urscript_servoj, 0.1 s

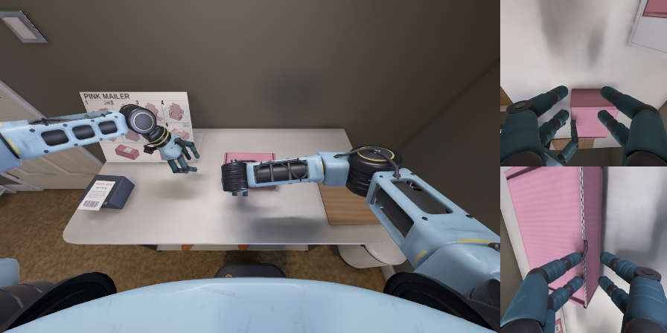R joints 69 11 -98 100 38 -85 -82, 447 34 83, 47 -2 -88, -88 4 -47, 23, tips 18 -10 131, 19 29 131, -19 28 131, -19 -9 130. L joints 102 59 -119 103 107 -56 -144, 482 215 146, 5 -33 -94, 100 2 5, 41, tips 18 29 130, 19 -28 130, -19 -28 131, -19 28 130. Torso joints 697. Base. Head 0 55. Camera 127 1 636, 57 0 -82, 0 -100 0
servoj([1.1970, 0.2000, -1.7151, 1.7522, 0.6700, -1.4843, -1.4361]) # right
rq_move(203) # right
set_thumb([0.018, -0.010, 0.131]) # right
set_index([0.019, 0.029, 0.131]) # right
set_middle([-0.019, 0.028, 0.131]) # right
set_ring([-0.019, -0.009, 0.130]) # right
servoj([1.7760, 1.0252, -2.0687, 1.7893, 1.8588, -0.9784, -2.5172]) # left
rq_move(162) # left
set_thumb([0.018, 0.029, 0.130]) # left
set_index([0.019, -0.028, 0.130]) # left
set_middle([-0.019, -0.028, 0.131]) # left
set_ring([-0.019, 0.028, 0.130]) # left
set_torso([0.697])
set_base([0.000, 0.000, 0.0000])
set_head([-0.0001, 0.9616])

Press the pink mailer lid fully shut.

servoj([1.2675, 0.2606, -1.6393, 1.8111, 0.7616, -1.5275, -1.4999]) # right
rq_move(191) # right
set_thumb([0.018, -0.021, 0.131]) # right
set_ring([-0.019, -0.021, 0.131]) # right
servoj([1.8217, 1.3161, -2.1251, 2.0305, 1.6029, -0.9138, -2.4875]) # left
rq_move(187) # left
set_thumb([0.018, 0.026, 0.130]) # left
set_index([0.019, -0.024, 0.130]) # left
set_middle([-0.019, -0.023, 0.130]) # left
set_ring([-0.019, 0.024, 0.130]) # left
set_base([0.000, 0.000, -0.0001])
set_head([-0.0027, 0.9606])
